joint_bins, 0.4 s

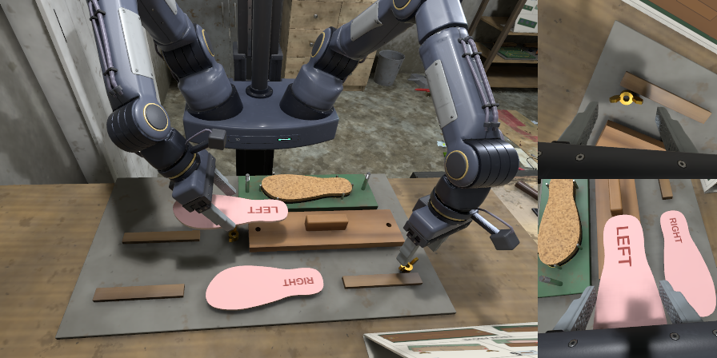R joints -1 36 -3 96 21 49 77, 501 -102 121, 3 56 -83, 100 -4 0, 77. L joints -6 51 -18 68 -6 60 17, 597 263 80, 0 0 -100, 34 -94 0, 70. Torso joints 497. Base. Camera 900 -87 578, -72 11 -69, 10 99 6

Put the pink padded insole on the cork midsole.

95 123 137 165 138 88 151 156 128 128 128 128 128 128 128 162 128 128 128 128
